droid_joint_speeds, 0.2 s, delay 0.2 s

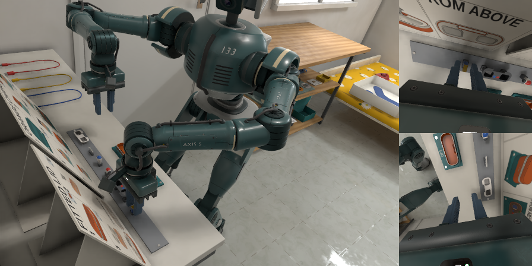R joints 95 42 -85 109 -83 96 -8, 425 -152 892, -1 1 -100, 97 -26 -1, 28. L joints 91 21 -97 66 94 -85 29, 575 129 810, 0 1 -100, -26 -97 -1, 23. Torso joints 266. Base. Camera 959 471 1429, -72 -38 -58, -57 80 17

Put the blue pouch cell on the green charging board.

[0.00, 0.00, 0.00, 0.00, 0.00, 0.00, 0.00, 0.75, 0.00, 0.00, 0.00, -0.01, 0.00, 0.00, -0.05, 1.00, 0.000, 0.000, 0.000, 0.00]
